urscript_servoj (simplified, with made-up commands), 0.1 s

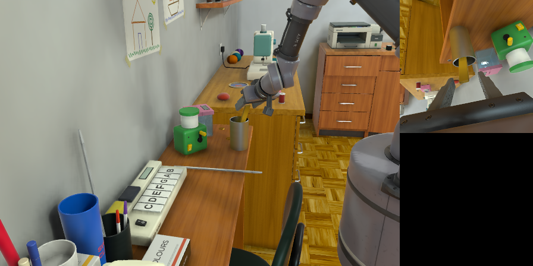R joints -5 43 116 34 -40 0, 647 -5 187, 80 -16 -58, 19 98 0, 54. Torso joints 208. Camera -295 720 571, 81 -45 -38, -50 -86 -3
servoj([-0.0890, 0.7578, 2.0185, 0.5935, -0.7045, 0.0055])
rq_move(130)
set_torso([0.208])

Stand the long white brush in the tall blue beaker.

servoj([-0.0978, 0.6958, 2.1147, 0.5731, -0.7402, 0.0425])
rq_move(137)
